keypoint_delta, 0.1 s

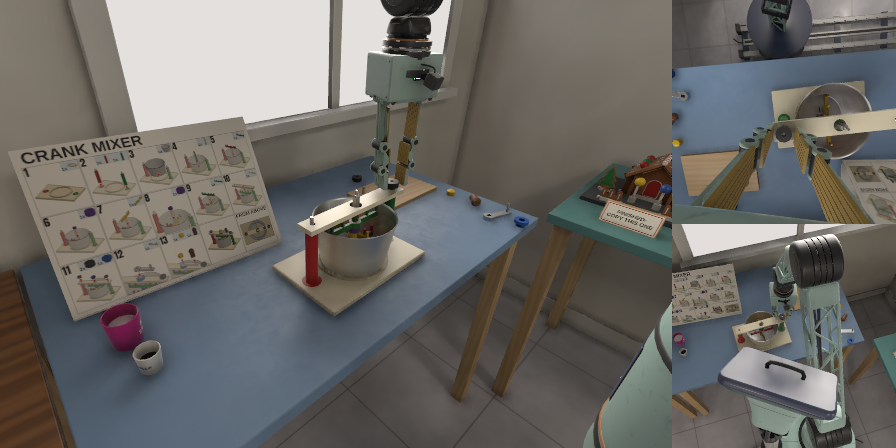R 130 310 741, 0 100 0, -87 0 -50, 41. Base. Camera 488, 2 51 86, 100 -3 0

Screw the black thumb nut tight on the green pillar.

R500500500499500501501500498
